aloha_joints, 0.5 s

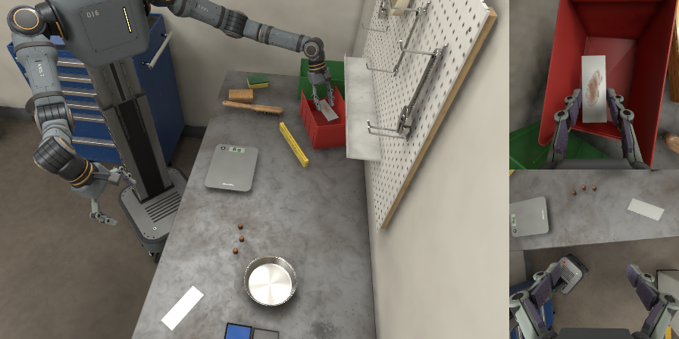R joints 49 12 69 32 -110 147, 640 -228 240, 13 36 -92, 62 -76 -20, 106. L joints 21 54 53 62 -64 -51, 534 636 97, 44 1 -90, -29 -95 -15, 43. Torso joints 871. Camera 1287 -268 1003, -53 39 -76, 59 81 0
[0.361, 0.938, 0.929, 1.082, -1.120, -0.891, 0.41, 0.858, 0.217, 1.200, 0.566, -1.927, 2.568, 1.00, 0.871]

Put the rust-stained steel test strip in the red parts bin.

[0.519, 0.795, 0.619, 0.979, -1.002, -1.080, 0.29, 0.856, 0.218, 1.204, 0.567, -1.929, 2.569, 1.00, 0.871]
